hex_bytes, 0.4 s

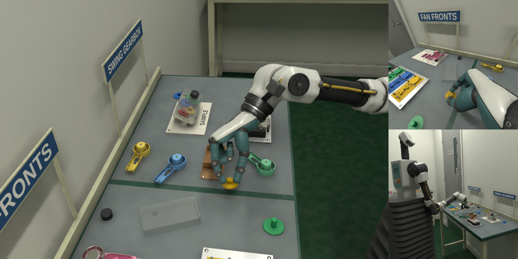R 50 522 536, 1 79 -62, -100 0 -1, 5, tips 15 33 125, 16 61 126, 7 44 64, -10 42 57, -22 42 52. Base. Camera 585, -3 60 80, 100 5 0

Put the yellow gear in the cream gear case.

6258015E75D37F5ACFFFF80680D7FD8027F47FD800800800800800800800800800800800800
